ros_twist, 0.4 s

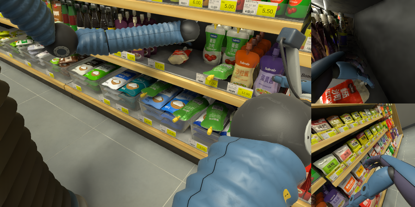R 797 -17 657, 45 86 -26, 89 -46 0, 116, tips 15 -27 139, 23 111 142, 6 111 142, -11 111 137. L 752 752 457, 50 58 -65, 74 -67 -3, 46, tips 15 -14 144, 23 -80 142, 6 -70 142, -15 -147 125. Camera 468 -317 866, 10 81 -58, 99 -13 -2

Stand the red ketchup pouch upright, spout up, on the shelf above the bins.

right_twist: {linear: {x: 0.000, y: 0.000, z: 0.000}, angular: {x: 0.00, y: 0.00, z: 0.00}}
right_gripper: {position: 0.116}
right_thumb: {thumb_x: 0.000, thumb_y: 0.000, thumb_z: 0.000}
right_index: {index_x: 0.000, index_y: 0.000, index_z: 0.000}
right_middle: {middle_x: 0.000, middle_y: 0.000, middle_z: 0.000}
right_ring: {ring_x: 0.000, ring_y: 0.000, ring_z: 0.000}
left_twist: {linear: {x: 0.005, y: 0.002, z: -0.045}, angular: {x: -0.14, y: 0.16, z: -0.11}}
left_gripper: {position: 0.045}
left_thumb: {thumb_x: 0.000, thumb_y: 0.000, thumb_z: 0.000}
left_index: {index_x: 0.000, index_y: 0.000, index_z: 0.000}
left_middle: {middle_x: 0.000, middle_y: 0.000, middle_z: 0.000}
left_ring: {ring_x: 0.000, ring_y: 0.000, ring_z: 0.000}
